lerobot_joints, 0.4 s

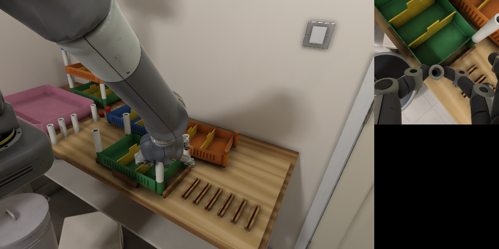R joints 105 48 56 133 -22 28 -9, 390 -205 962, 38 38 -84, 75 -66 4, 19, tips 0 -23 175, 30 94 176, 0 19 177, -30 97 176. Torso joints 856. Camera -60 -571 1422, 74 45 -50, 53 -85 3
{"j1.pos": 104.5, "j2.pos": 47.8, "j3.pos": 56.2, "j4.pos": 132.7, "j5.pos": -22.5, "j6.pos": 28.2, "j7.pos": -8.6, "grip.pos": 12, "thumb_x.pos": 0.0, "thumb_y.pos": -23.5, "thumb_z.pos": 175.3, "index_x.pos": 30.3, "index_y.pos": 94.4, "index_z.pos": 176.1, "middle_x.pos": 0.0, "middle_y.pos": 18.8, "middle_z.pos": 177.5, "ring_x.pos": -30.3, "ring_y.pos": 97.4, "ring_z.pos": 175.5, "t1.pos": 855.8}

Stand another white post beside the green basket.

{"j1.pos": 105.0, "j2.pos": 48.1, "j3.pos": 56.5, "j4.pos": 132.8, "j5.pos": -22.4, "j6.pos": 28.1, "j7.pos": -9.0, "grip.pos": 11, "thumb_x.pos": 0.0, "thumb_y.pos": -24.0, "thumb_z.pos": 175.3, "index_x.pos": 30.3, "index_y.pos": 94.3, "index_z.pos": 176.1, "middle_x.pos": 0.0, "middle_y.pos": 18.9, "middle_z.pos": 177.5, "ring_x.pos": -30.3, "ring_y.pos": 98.2, "ring_z.pos": 175.6, "t1.pos": 855.8}
